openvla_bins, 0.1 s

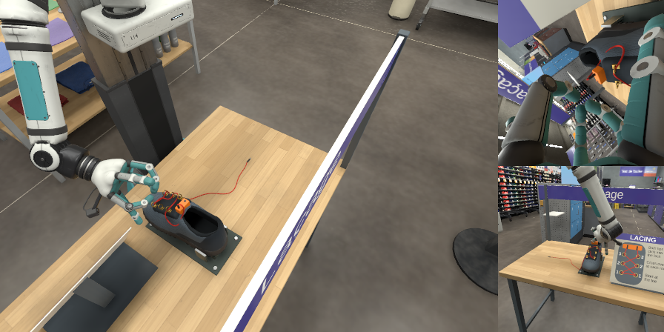R -238 71 708, 89 40 20, 19 -75 63, 14, tips 0 -15 133, 113 -36 129, 9 12 132, -9 12 133, -113 -37 129. Base. Camera 849, 0 -61 -80

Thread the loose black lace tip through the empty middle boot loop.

128 125 128 124 126 127 24 128 128 128 128 128 128 128 128 128 128 128 128 128 128 128 128 128 128
